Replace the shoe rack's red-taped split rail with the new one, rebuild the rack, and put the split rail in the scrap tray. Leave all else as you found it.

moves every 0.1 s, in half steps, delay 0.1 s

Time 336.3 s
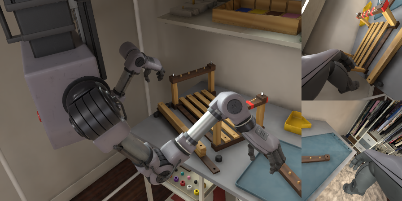C533 R573670416501600498585498447051t515514624i523580625m505581625r486581622l465581609e487669415 L486662556491593536403500475039t515480624i523427626m505426625r487427621l466426610e423677503

B522554499
B525559499
B526561499
B526562499
B526562499
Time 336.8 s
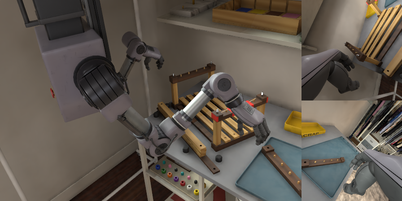C533 R573669449502600498585498447051t515514624i523580625m505581625r486581622l465581609e487669446 L485662589491593536403500476039t515480624i523427626m505426625r487427621l466426610e423677535

B527562499
B526560499
B523555499
B521549499
B518542499
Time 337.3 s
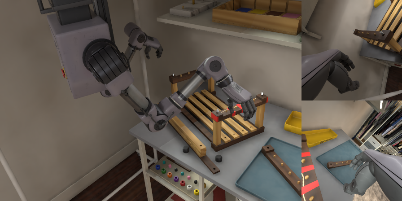C533 R571670483501600498585498447051t515514624i523580625m505581625r486581622l465581609e486669481 L485662623491593536403500476039t515480624i523427626m505426625r487427621l466426610e422677571

B515535499
B511527499
B507517500
B503508500
hold
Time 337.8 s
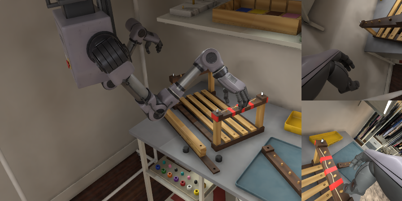C533 R571669499501600498584498447051t515514624i523580625m505581625r486581622l465581609e485669500 L485662639491593536403500476039t515480624i523427626m505426625r487427621l466426610e422677589

hold
hold
hold
R503502507502506498500 L497500503
R507502514503512497500 L492500506500498500500
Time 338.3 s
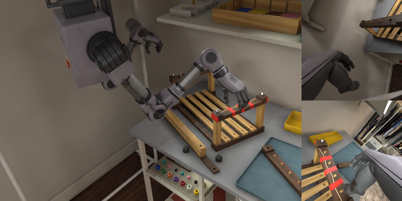C533 R571670499502600498584498446051t515514624i523580625m505581625r486581622l465581609e485669500 L485662639491593536403500476039t515480624i523427626m505426625r487427621l466426610e422677590

R513504523505520495500 L492500508
R519506527508528494500 L494500507500498500500
R519508525508534492500
R518510520508536492500
R515508516506534491500
